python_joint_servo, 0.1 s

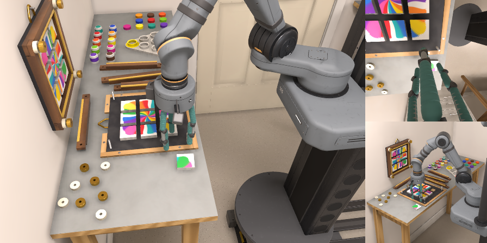R joints 26 -53 25 118 -12 43 64, 490 69 63, 0 -1 -100, -75 -66 1, 64. Torso joints 700. Camera 544 667 700, -9 -72 -69, -99 12 0
arm.servo_j([0.462, -0.916, 0.438, 2.055, -0.207, 0.758, 1.116])
arm.gripper.move(0.064)
torso.move(0.700)

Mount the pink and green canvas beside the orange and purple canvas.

arm.servo_j([0.406, -0.961, 0.461, 2.086, -0.173, 0.688, 1.234])
